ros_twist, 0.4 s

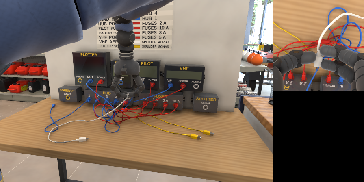R 715 -269 137, 11 2 -99, -10 100 1, 7, tips 0 -16 158, 15 11 159, -15 15 160. Base. Camera -103 -538 413, 93 26 -28, 27 -96 0

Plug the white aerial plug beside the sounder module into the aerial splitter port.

twist: {linear: {x: 0.014, y: -0.265, z: -0.002}, angular: {x: 0.00, y: -0.02, z: 0.02}}
gripper: {position: 0.000}
thumb: {thumb_x: 0.000, thumb_y: 0.000, thumb_z: 0.000}
index: {index_x: 0.000, index_y: 0.000, index_z: 0.000}
middle: {middle_x: 0.000, middle_y: 0.000, middle_z: 0.000}
cmd_vel: {linear: {x: 0.000, y: 0.000}, angular: {z: 0.000}}
